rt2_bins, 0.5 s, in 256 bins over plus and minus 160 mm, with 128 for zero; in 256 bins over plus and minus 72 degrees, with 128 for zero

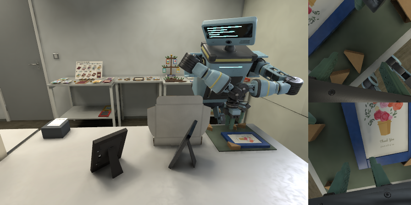R 457 -121 77, -1 0 -100, 100 -4 -1, 40. L 362 -43 76, 9 -16 -98, -86 -51 0, 84. Base. Camera 1326 -647 536, -94 7 -32, 8 100 0

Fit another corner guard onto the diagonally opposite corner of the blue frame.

0 129 128 109 128 128 127 169 128 129 128 128 128 128 60 128 128 128
